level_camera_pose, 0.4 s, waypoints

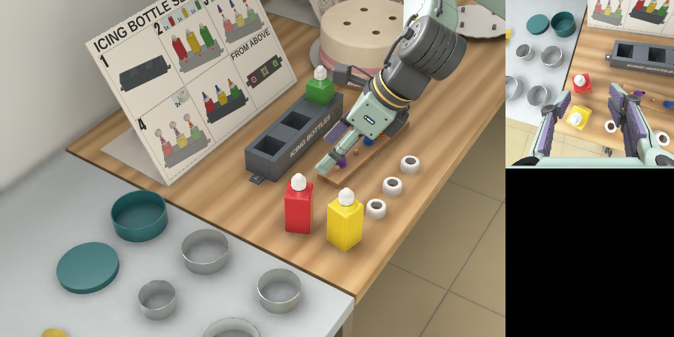R 91 710 829, -52 85 14, 40 10 91, 64. Base. Camera 869, -4 66 75, 100 5 0
R523678457448585514540510591064 B500500500

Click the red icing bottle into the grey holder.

R521680453450586510520500598064
